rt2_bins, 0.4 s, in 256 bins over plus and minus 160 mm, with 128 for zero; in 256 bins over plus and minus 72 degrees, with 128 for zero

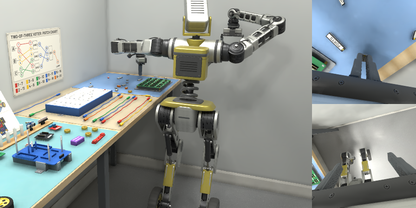R 354 -171 266, 0 -1 -100, 0 -100 1, 110. L 413 464 36, 0 0 -100, 86 51 0, 11. Base. Camera -1748 -331 536, 91 28 -30, 30 -95 2

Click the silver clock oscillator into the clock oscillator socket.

0 128 128 128 128 128 128 0 95 80 160 127 128 190 255 128 128 128
